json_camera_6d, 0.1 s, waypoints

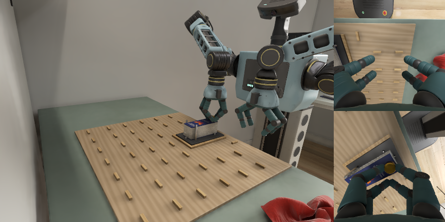R 181 27 798, -3 95 31, 100 1 6, 16, tips 18 -15 130, 19 17 131, -19 6 127, -19 -4 127. L 279 60 626, -3 95 31, 54 28 -80, 54, tips 19 35 118, 19 -35 118, -19 -35 118, -19 35 118. Base. Camera 357, 3 -95 -31
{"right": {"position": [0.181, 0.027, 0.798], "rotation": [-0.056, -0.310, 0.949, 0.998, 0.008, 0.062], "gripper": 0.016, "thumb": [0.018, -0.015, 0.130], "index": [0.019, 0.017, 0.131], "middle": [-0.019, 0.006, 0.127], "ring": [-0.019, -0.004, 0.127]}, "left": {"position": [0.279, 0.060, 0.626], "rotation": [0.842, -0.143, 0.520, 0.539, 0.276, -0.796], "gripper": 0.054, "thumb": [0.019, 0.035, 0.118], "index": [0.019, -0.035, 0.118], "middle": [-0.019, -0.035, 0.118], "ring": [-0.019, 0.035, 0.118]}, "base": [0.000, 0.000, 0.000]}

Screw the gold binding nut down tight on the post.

{"right": {"position": [0.179, 0.028, 0.799], "rotation": [0.055, -0.308, 0.950, 0.998, 0.042, -0.044], "gripper": 0.002, "thumb": [0.018, 0.011, 0.117], "index": [0.019, -0.019, 0.109], "middle": [-0.019, -0.017, 0.112], "ring": [-0.019, 0.019, 0.111]}, "left": {"position": [0.279, 0.060, 0.626], "rotation": [0.842, -0.143, 0.520, 0.539, 0.275, -0.796], "gripper": 0.054, "thumb": [0.019, 0.034, 0.117], "index": [0.019, -0.035, 0.118], "middle": [-0.019, -0.036, 0.118], "ring": [-0.019, 0.035, 0.117]}, "base": [0.000, 0.000, 0.000]}
